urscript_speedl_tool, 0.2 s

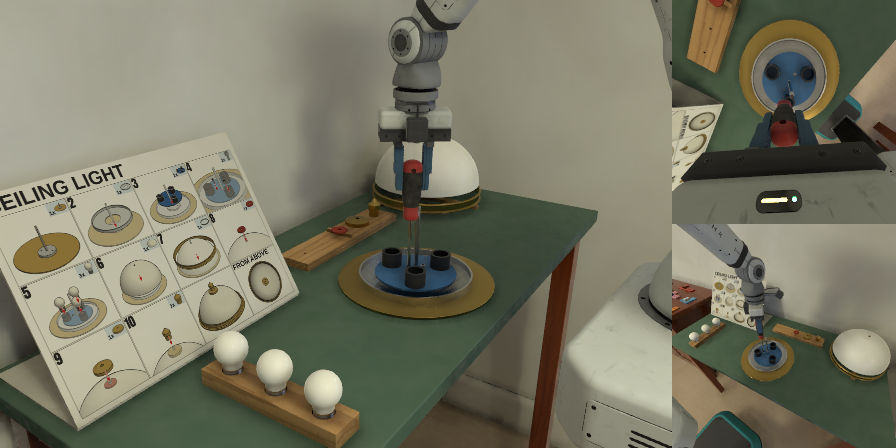R 122 306 961, 0 100 1, 100 0 0, 31. Base. Camera 497, 0 37 93, 100 1 0

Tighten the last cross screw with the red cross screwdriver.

speedl(in_tool([0.000, 0.002, 0.009, -0.04, 0.00, 1.90]), a=5)
rq_move(205)
set_base([0.000, 0.000, 0.00])
